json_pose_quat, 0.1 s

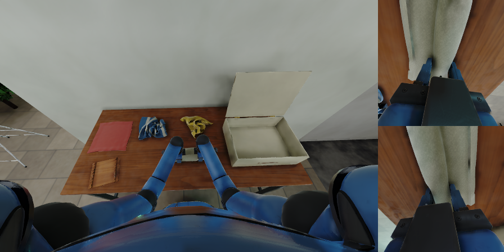R 464 -97 16, 0 0 -100, 100 0 0, 44. L 460 52 15, 0 0 -100, -100 0 0, 44. Base. Camera 104 -3 874, 60 -2 -80, -4 -100 0
{"right": {"position": [0.464, -0.097, 0.016], "rotation": [0.000, 0.706, 0.708, 0.001], "gripper": 0.044}, "left": {"position": [0.460, 0.052, 0.015], "rotation": [0.002, 0.706, -0.708, -0.001], "gripper": 0.044}, "base": [0.000, 0.000, 0.000]}

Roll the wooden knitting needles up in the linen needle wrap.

{"right": {"gripper": 0.041}, "left": {"position": [0.459, 0.052, 0.016], "gripper": 0.041}}
